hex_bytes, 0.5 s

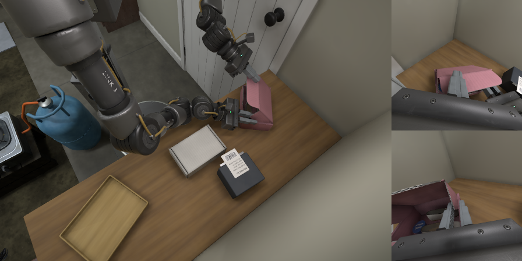R 233 687 365, 96 26 -8, -9 5 -99, 14. L 235 603 490, 75 53 -39, -46 0 -89, 0. Base. Camera 767, 2 91 42, 100 -2 0

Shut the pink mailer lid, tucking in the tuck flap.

7FC7FA7FD800800800DF77D57FE805800800800FFF800800800
